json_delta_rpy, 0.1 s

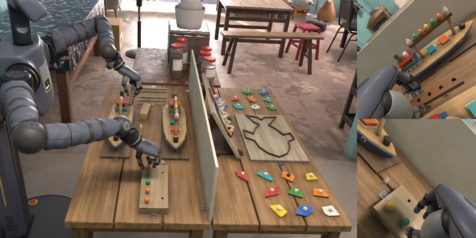R 531 -328 80, 0 0 -100, 98 18 0, 16, tips 15 25 124, 15 69 125, 6 43 74, -10 40 66, -21 39 59. L 471 115 172, 0 0 -100, -100 8 0, 15, tips 15 -31 124, 24 -60 126, 6 -61 125, -10 -42 56, -22 -42 51. Camera 467 -1463 914, 13 87 -48, 99 -11 6

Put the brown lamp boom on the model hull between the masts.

{"left": {"position": {"x": -10.4, "y": -20.0, "z": 7.5}, "grip": 0.00}}
